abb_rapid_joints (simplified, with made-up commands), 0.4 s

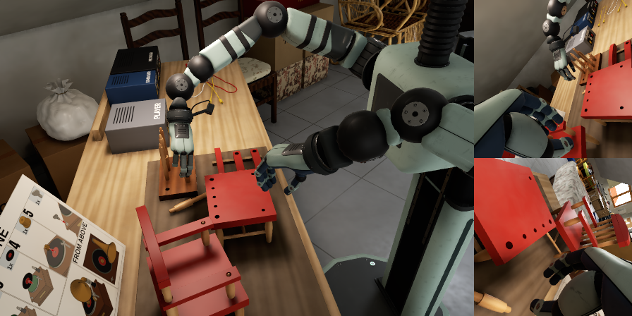R joints 119 14 28 67 -9 -46 -90, 617 -80 153, 22 1 -98, -5 100 0, 30, tips 13 18 104, 20 60 105, 6 60 105, -8 34 56. L joints 144 69 66 126 51 -15 -64, 442 188 285, 15 -15 -98, -70 68 -21, 20, tips 13 -23 105, 18 -56 106, 4 -56 105, -10 -56 102. Torso joints 710. Base. Camera 585 665 714, -11 -80 -59, -98 18 -6
T_ROB_R: MoveAbsJ [119.2,14.3,28.2,67.1,-9.0,-45.8,-90.2], v10, fine, tool0;
T_ROB_R: g_MoveTo 29.9;
T_ROB_R: Set_thumb [12.6,17.9,104.4];
T_ROB_R: Set_index [20.1,60.5,105.3];
T_ROB_R: Set_middle [5.6,60.3,105.4];
T_ROB_R: Set_ring [-8.2,34.0,55.7];
T_ROB_L: MoveAbsJ [143.8,68.9,65.8,125.6,51.4,-15.3,-64.2], v10, fine, tool0;
T_ROB_L: g_MoveTo 19.8;
T_ROB_L: Set_thumb [12.7,-23.2,104.5];
T_ROB_L: Set_index [17.6,-55.6,105.6];
T_ROB_L: Set_middle [3.5,-55.6,105.2];
T_ROB_L: Set_ring [-10.4,-56.3,102.2];
Set_torso [710.2];
Set_base [0.0,0.0,0.0];

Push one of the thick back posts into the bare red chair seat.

T_ROB_R: MoveAbsJ [107.5,9.9,24.4,51.1,-15.4,-58.2,-101.5], v200, fine, tool0;
T_ROB_R: g_MoveTo 29.8;
T_ROB_R: Set_thumb [12.7,17.9,104.1];
T_ROB_R: Set_index [20.0,61.1,105.6];
T_ROB_R: Set_middle [5.6,60.3,105.3];
T_ROB_R: Set_ring [-8.2,34.2,55.0];
T_ROB_L: g_MoveTo 20.3;
T_ROB_L: Set_index [17.6,-55.8,105.6];
T_ROB_L: Set_middle [3.5,-56.4,105.4];
T_ROB_L: Set_ring [-10.5,-56.5,102.2];
Set_base [0.3,0.0,0.0];
